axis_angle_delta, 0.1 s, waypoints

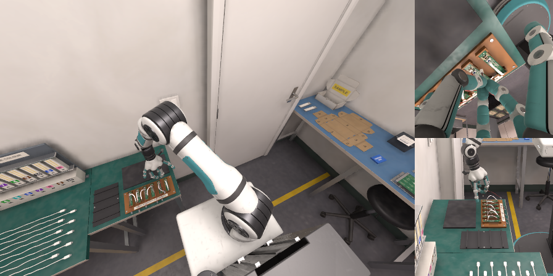R 486 270 891, -31 -2 -95, -95 9 30, 0, tips 0 -6 142, 90 -29 145, 6 6 143, -6 5 143, -90 -29 145. Base. Camera 13 158 1731, 58 -26 -77, -40 -92 0

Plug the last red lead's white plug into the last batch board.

position: -0.2 -0.1 -2.6; rotation: 0.73 -0.63 -0.26 0.2; thumb: 0.0 0.1 -0.1; index: 0.0 -0.1 0.0; middle: -0.3 -0.1 -0.2; ring: 0.3 -0.1 -0.1; little: 0.0 0.0 0.0
base: 0.0 0.0 0.0
